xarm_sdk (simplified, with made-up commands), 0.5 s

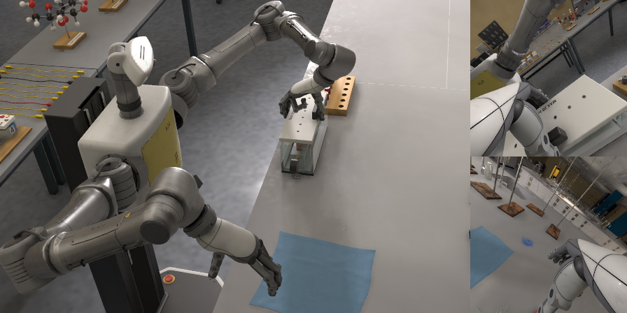R 521 -498 303, 0 0 -100, 100 0 0, 104, tips 9 -10 133, 25 112 135, 7 113 135, -11 113 131. L 474 298 136, 0 0 -100, 100 0 0, 95, tips 10 5 134, 26 -106 136, 7 -106 136, -11 -46 60. Base. Camera 802 -1209 1184, -28 74 -61, 95 28 -9
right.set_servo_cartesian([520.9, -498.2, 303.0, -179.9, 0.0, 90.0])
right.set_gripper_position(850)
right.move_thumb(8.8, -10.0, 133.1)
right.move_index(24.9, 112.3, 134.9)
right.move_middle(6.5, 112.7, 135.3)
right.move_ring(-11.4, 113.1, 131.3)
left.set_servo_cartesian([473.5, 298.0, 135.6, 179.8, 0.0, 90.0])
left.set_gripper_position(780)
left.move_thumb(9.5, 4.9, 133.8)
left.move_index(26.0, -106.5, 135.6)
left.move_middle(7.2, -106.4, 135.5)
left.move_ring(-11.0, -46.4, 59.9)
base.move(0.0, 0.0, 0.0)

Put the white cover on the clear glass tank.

right.set_servo_cartesian([520.6, -498.1, 303.1, -179.9, -0.1, 90.0])
left.set_servo_cartesian([475.5, 297.4, 120.7, 180.0, 1.1, 90.0])
left.set_gripper_position(658)
left.move_thumb(7.5, -18.1, 135.8)
left.move_index(25.0, -92.5, 137.6)
left.move_middle(6.9, -94.6, 136.0)
left.move_ring(-11.0, -46.3, 60.2)
base.move(0.0, 0.1, 0.0)
